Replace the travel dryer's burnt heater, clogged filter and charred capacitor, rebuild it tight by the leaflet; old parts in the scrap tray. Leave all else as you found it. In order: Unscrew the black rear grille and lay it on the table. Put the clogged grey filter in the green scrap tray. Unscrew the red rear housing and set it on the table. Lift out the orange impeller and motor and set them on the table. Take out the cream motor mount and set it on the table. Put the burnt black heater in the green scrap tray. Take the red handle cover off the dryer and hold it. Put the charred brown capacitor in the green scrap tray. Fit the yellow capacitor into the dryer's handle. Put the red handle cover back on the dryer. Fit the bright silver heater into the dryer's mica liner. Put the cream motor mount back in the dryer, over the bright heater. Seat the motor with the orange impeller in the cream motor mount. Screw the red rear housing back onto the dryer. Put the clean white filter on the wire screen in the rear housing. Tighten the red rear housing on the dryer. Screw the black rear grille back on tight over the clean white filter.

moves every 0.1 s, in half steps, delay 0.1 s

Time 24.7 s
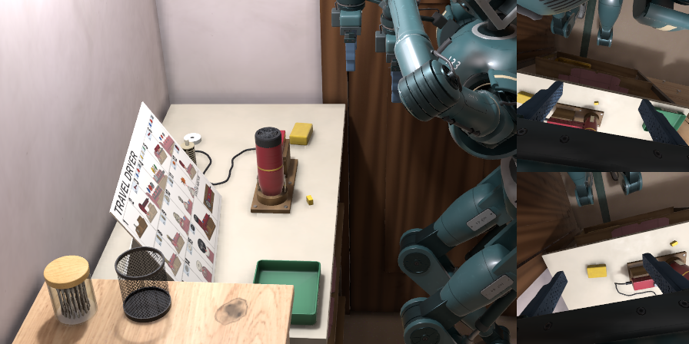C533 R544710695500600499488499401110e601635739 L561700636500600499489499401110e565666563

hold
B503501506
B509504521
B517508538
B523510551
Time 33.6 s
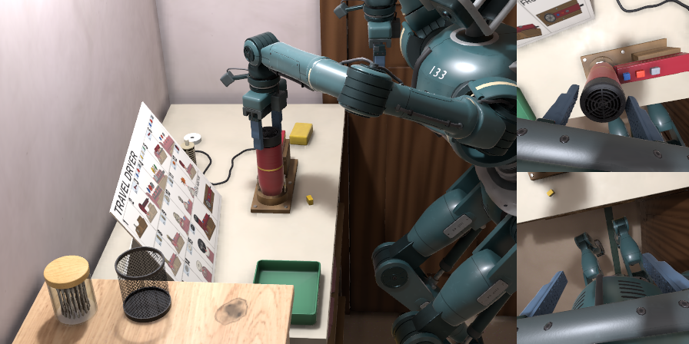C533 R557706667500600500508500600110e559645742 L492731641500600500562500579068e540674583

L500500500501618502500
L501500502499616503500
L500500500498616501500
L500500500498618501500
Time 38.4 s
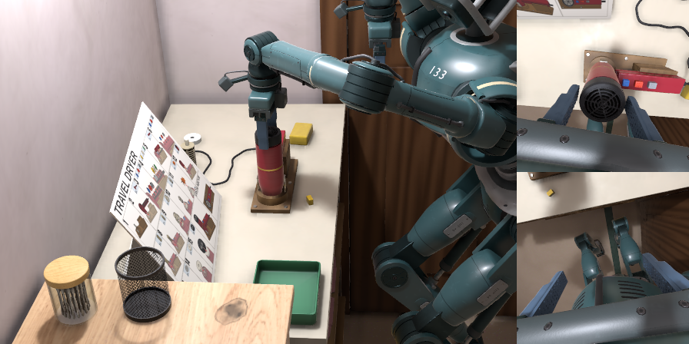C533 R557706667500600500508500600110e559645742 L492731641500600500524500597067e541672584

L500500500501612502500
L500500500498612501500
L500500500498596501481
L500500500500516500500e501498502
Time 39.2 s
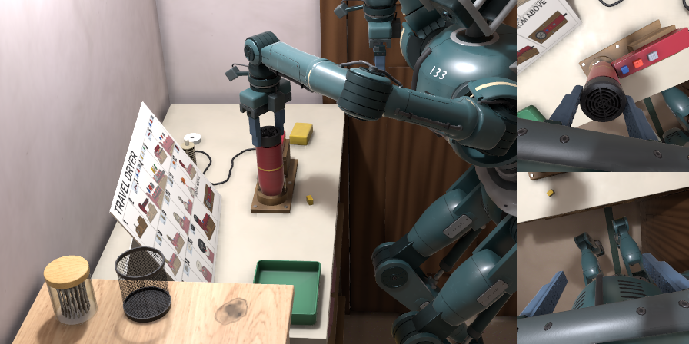C533 R557706667500600500508500600110e559645742 L492731641500600499573500568058e540675583

L498500501502386499500e511474510
L498500501502388499500
L498500501502388499500
L498500501502388499500
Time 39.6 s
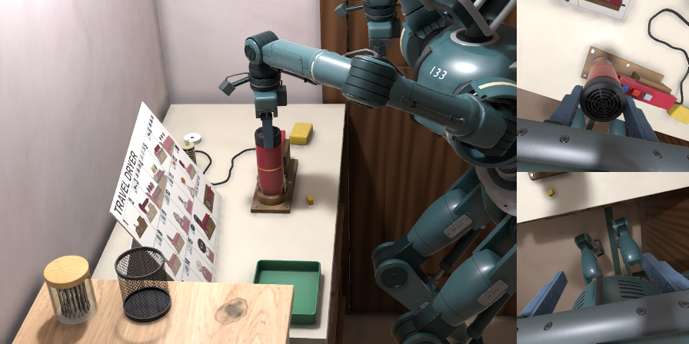C533 R557706667500600500508500600110e559646742 L492731641500600499487501599058e542670585

L498500501504388498500
L498500501504388498500
L498500501502386499500e514472516
L498500501502386499500
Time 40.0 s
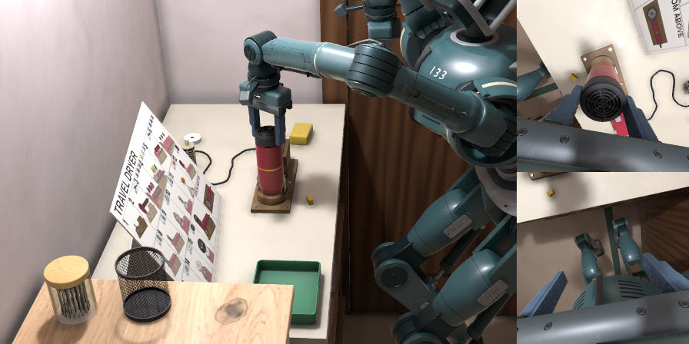C533 R557706667500600500508500600110e559645742 L492731641500600499424501564058e544666587

L500500500502388499500
L500500500500388500500
L500498500500398500500
L500478500500436500500
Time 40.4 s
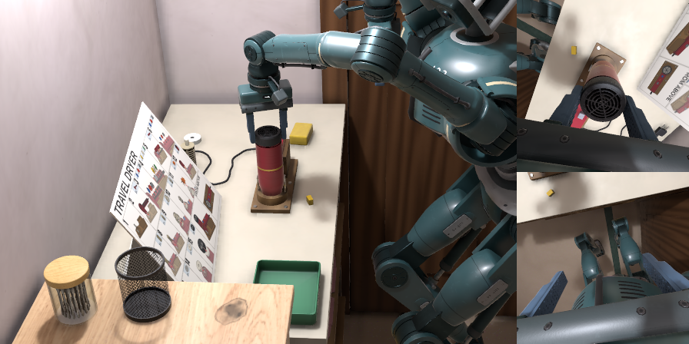C533 R557706667500600500508500600110e559645742 L492731641500600500403500474058e547660591

L499456498
L497454488500496500500
L494464477500496500500
L485482449500492500500
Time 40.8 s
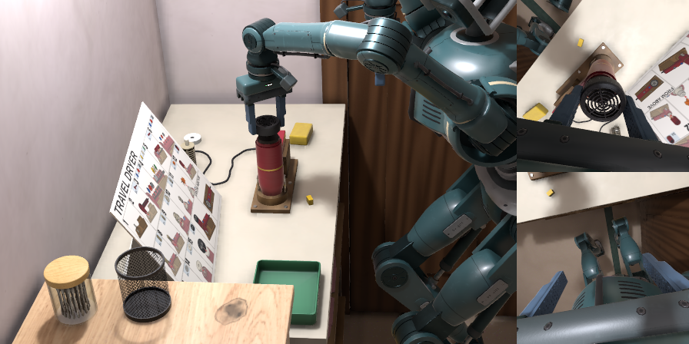C533 R557706667500600500508500600110e559645742 L492723640500600500410499456058e549657593

L477502422500490500500
L471524405500488500500
L469538395500486500500e495532441
L471552399500484500500e490546436
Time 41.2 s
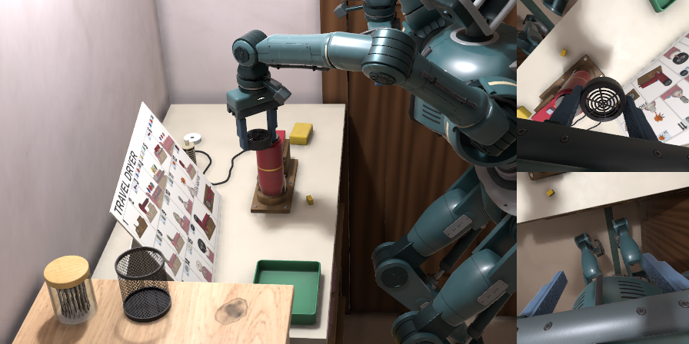C533 R557706667500600500508500600110e559645742 L486724622500600500414500449058e551658584

L471566405500486500500e487554438
L474576415500488500500e486556447
L475586423498488501500e486562451
L481598436498490501500
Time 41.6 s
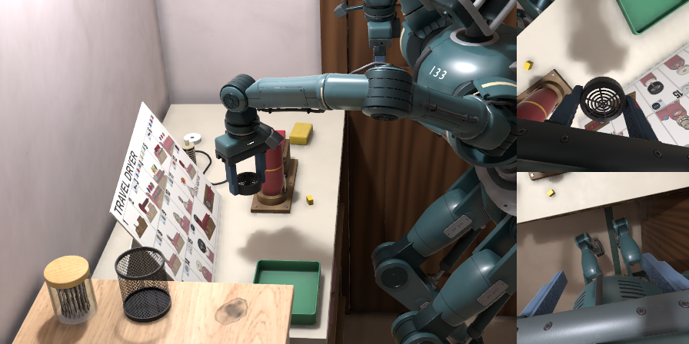C533 R557706667500600500508500600110e559645742 L481740602500600500420500440058e548670571

L485606449500492500500e486564469
L489606467e485564478
L493602481500496500500
L497580493
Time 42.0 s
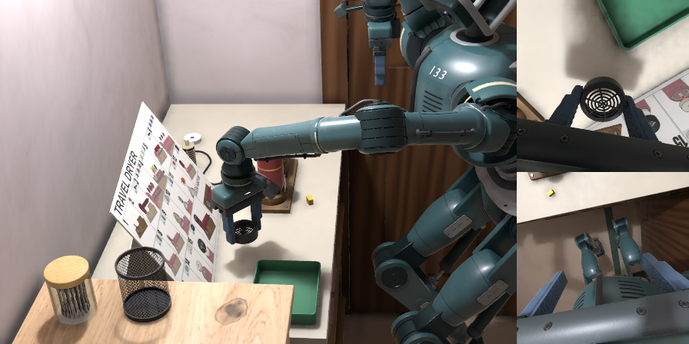C533 R557706667500600500508500600110e559645742 L478763592501600500423500436058e545684564

L500552500
L500526500
hold
hold
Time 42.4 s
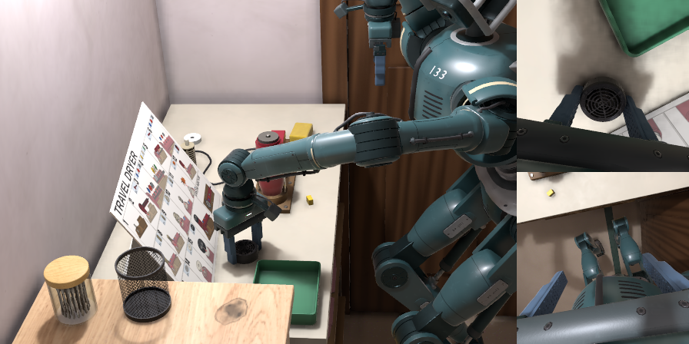C533 R557706667500600500508500600110e559645742 L477772591500600499424500435058e542690564

hold
L502502499501502502516
L500500500
hold
L501496502
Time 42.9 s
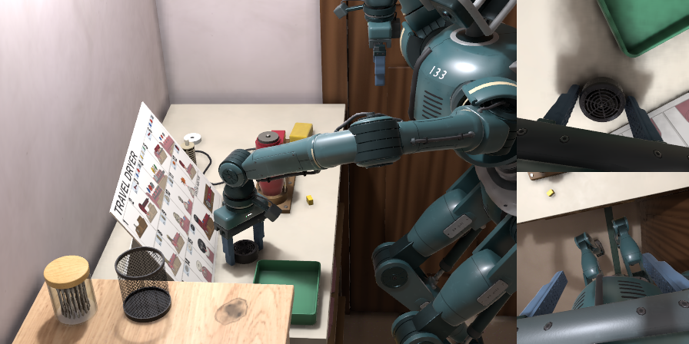C533 R557706667500600500508500600110e559645742 L477772591499600500423499436071e543690564

L501476502
L500452500
L502424504
L504406509499504498500
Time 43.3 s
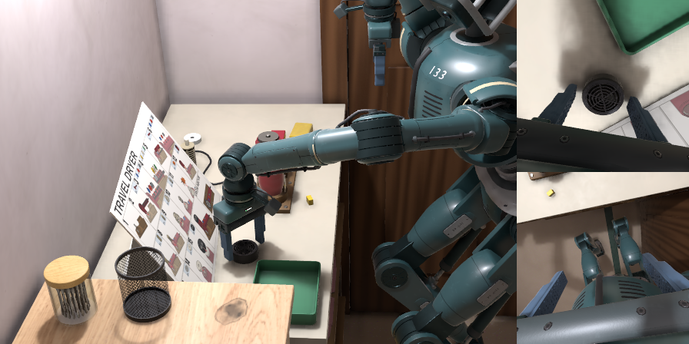C533 R557706667500600500508500600110e559645742 L477767592499600500423499436074e544687563

L506398523499510498500
L511400539500514500486
L516408554500520500500
L520416568500526500500
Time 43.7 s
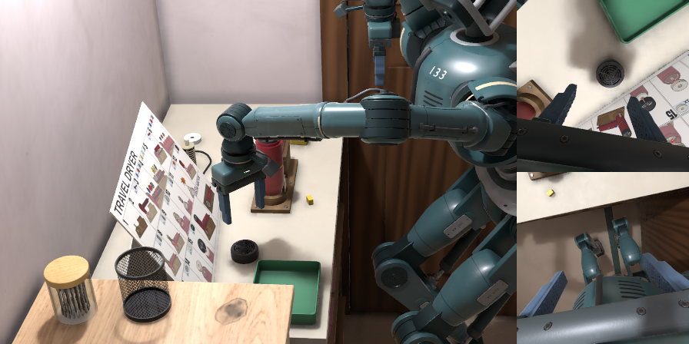C533 R557706667500600500508500600110e559645742 L479746596500600500419500441073e547678565

L525430581500532500500
L526442589499534498500
L529454595499536498500
L529462597500538500500
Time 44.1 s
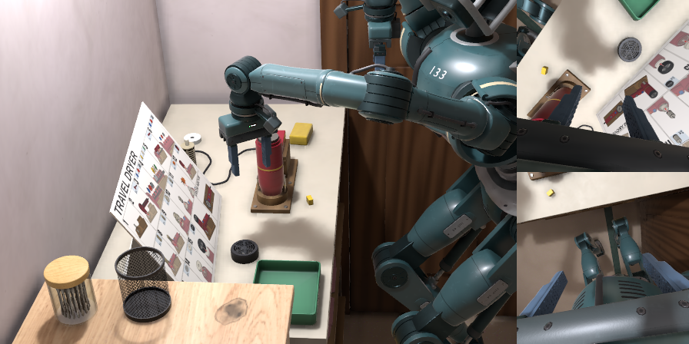C533 R557706667500600500508500600110e559645742 L484730614500600500408500460060e547671572

L529472597500538500500e492478550
L527482591500536500500
L520494572500528500500
L514504549502518499500
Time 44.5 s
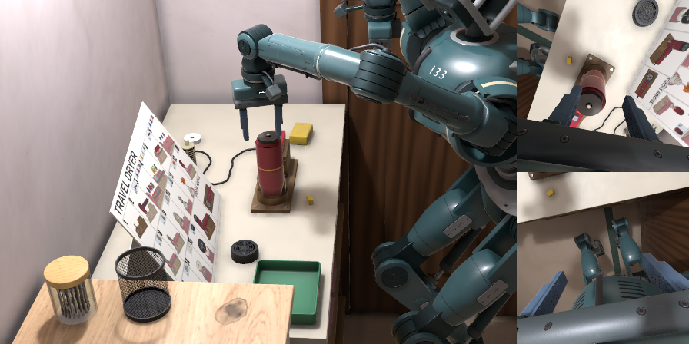C533 R557706667500600500508500600110e559645742 L489723632500600499401500485060e545666583

L507504525502510499500
hold
hold
hold
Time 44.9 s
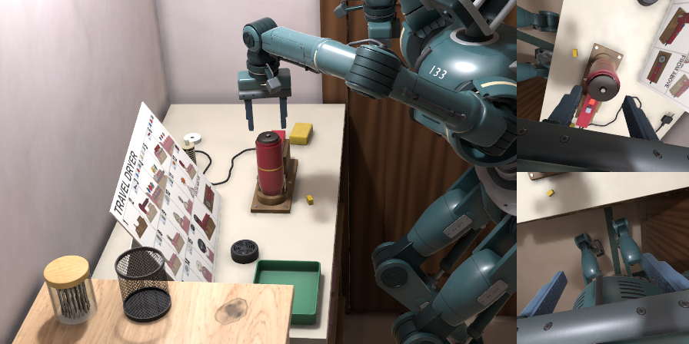C533 R557706667500600500508500600110e559645742 L492723641500600500400500497060e544666586

L500514500
L501528502
L500532500
L500528500500500500478
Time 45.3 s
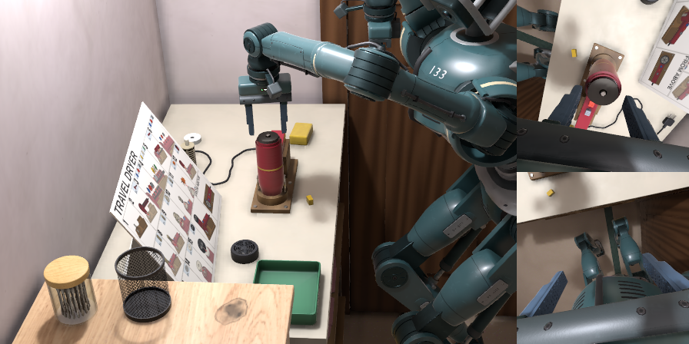C533 R557706667500600500508500600110e559645742 L492727642500600500400500497060e543667586

L500516500
L500506500
hold
L500496500
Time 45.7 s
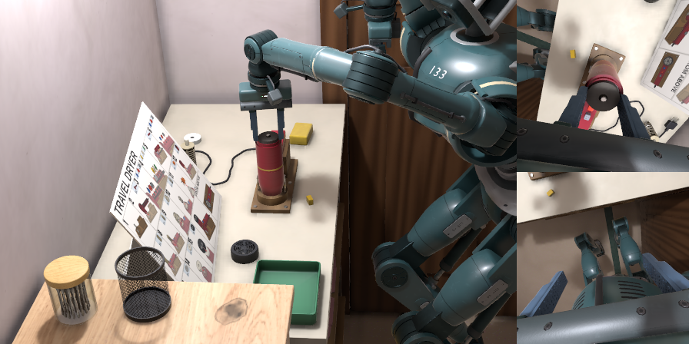C533 R557706667500600500508500600110e559645742 L492730642500600500400500497044e542668585

L500476500
L499456498
L501450493
L503458483500502500500
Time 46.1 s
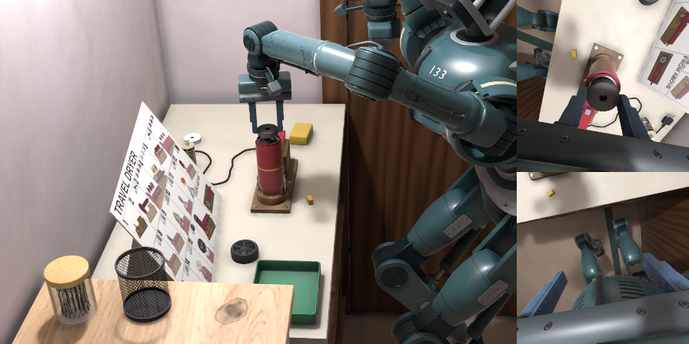C533 R557706667500600500508500600110e559645742 L492724641500600500400500497044e543667586

L504474461
L506492438500504500500
L511514414500504500500
L512530397500506500500
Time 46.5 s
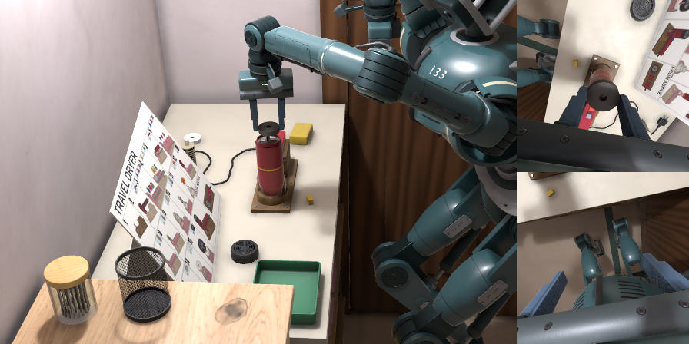C533 R557706667500600500508500600110e559645742 L493720631500600500400500499044e547665579

L512540393500506500500
L512544397500504500500
L512550397499504498500e537526432
L511554400499506498500
